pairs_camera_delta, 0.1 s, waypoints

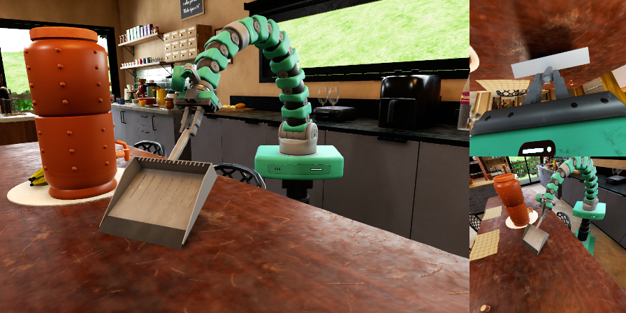R -131 -72 935, -23 91 -35, 91 7 -40, 22. Camera 349, -2 -98 -22

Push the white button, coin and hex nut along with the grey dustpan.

position x=+5 y=-3 z=+12 rotation rx=-1.0 ry=-0.3 rz=+0.5 grip=-4
